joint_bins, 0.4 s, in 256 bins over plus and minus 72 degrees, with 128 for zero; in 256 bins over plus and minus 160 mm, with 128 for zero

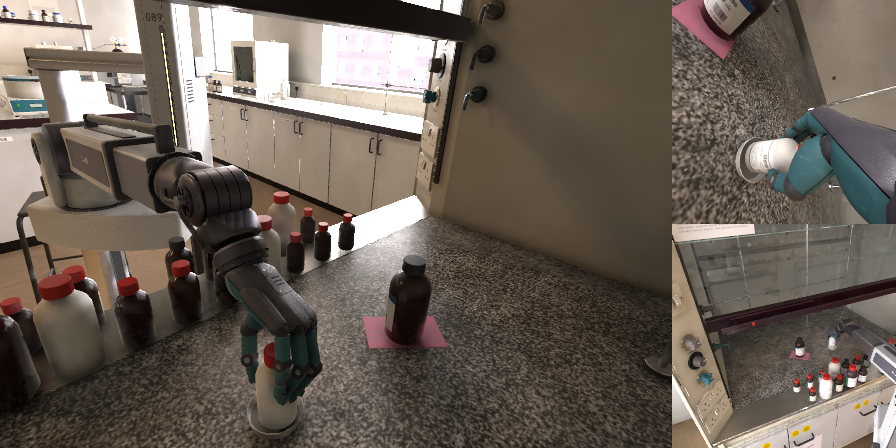R joints -46 95 122 -3 -52 -31, 568 513 63, 37 -13 -92, 35 94 0, 39, tips 15 23 121, 21 78 123, 4 76 123, -12 72 120, -28 74 107. Torso joints 592. Camera 884 568 410, -91 2 -41, 0 100 5

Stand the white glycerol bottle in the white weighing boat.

128 128 128 128 128 128 113 127 113 132 128 136 129 128 138 131 128 129 128 128 129 128 128
